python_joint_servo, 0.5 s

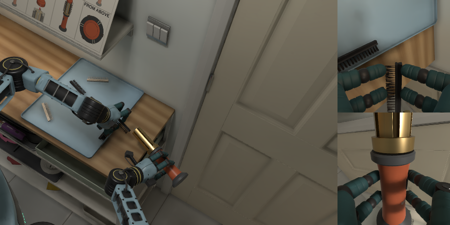R joints 90 31 -108 110 15 -69 101, 598 -51 86, 90 9 -43, 43 1 90, 34, tips 18 -25 130, 19 25 130, -19 24 130, -19 -24 131. L joints 75 48 -77 115 -131 88 73, 544 187 71, 54 13 -83, 83 12 55, 17, tips 19 16 108, 19 -17 108, -19 -16 108, -19 17 108. Torso joints 589. Base. Camera 178 -460 1213, 40 42 -81, 84 -53 13
right.servo_j([1.577, 0.537, -1.880, 1.926, 0.263, -1.213, 1.762])
right.gripper.move(0.034)
right.move_thumb(0.018, -0.025, 0.130)
right.move_index(0.019, 0.025, 0.130)
right.move_middle(-0.019, 0.024, 0.130)
right.move_ring(-0.019, -0.024, 0.131)
left.servo_j([1.310, 0.839, -1.345, 2.002, -2.293, 1.540, 1.271])
left.gripper.move(0.017)
left.move_thumb(0.019, 0.016, 0.108)
left.move_index(0.019, -0.017, 0.108)
left.move_middle(-0.019, -0.016, 0.108)
left.move_ring(-0.019, 0.017, 0.108)
torso.move(0.589)
base.move(0.000, 0.000, 0.000)

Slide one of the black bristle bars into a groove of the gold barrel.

right.servo_j([1.559, 0.486, -1.907, 1.921, 0.151, -1.337, 1.865])
right.gripper.move(0.019)
right.move_thumb(0.018, 0.006, 0.115)
right.move_index(0.019, -0.021, 0.102)
right.move_middle(-0.019, -0.021, 0.102)
right.move_ring(-0.019, 0.021, 0.103)
left.servo_j([1.341, 0.823, -1.337, 1.943, -2.257, 1.516, 1.148])
left.gripper.move(0.002)
left.move_thumb(0.019, 0.013, 0.107)
left.move_index(0.019, -0.013, 0.106)
left.move_middle(-0.019, -0.013, 0.106)
left.move_ring(-0.019, 0.013, 0.106)
